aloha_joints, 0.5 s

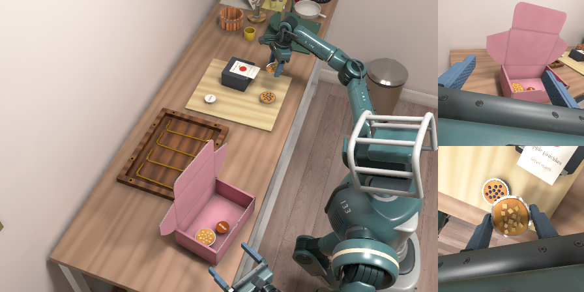R joints 131 73 -117 56 -80 100 -47, 434 -614 146, 15 9 -99, 49 -87 0, 60. L joints 12 40 34 132 -93 70 -13, 423 295 229, 80 -59 -7, -60 -80 -5, 110. Torso joints 287. Base. Camera 319 869 1436, 14 -62 -77, -97 -23 0
[0.214, 0.690, 0.599, 2.310, -1.629, 1.217, -0.228, 1.00, 2.283, 1.274, -2.044, 0.986, -1.395, 1.742, -0.814, 0.54, 0.287, 0.000, 0.000, 0.000]

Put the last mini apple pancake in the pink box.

[0.216, 0.692, 0.599, 2.310, -1.628, 1.218, -0.226, 1.00, 2.342, 1.302, -2.047, 1.423, -1.321, 1.722, -0.528, 0.54, 0.286, 0.000, 0.000, 0.000]
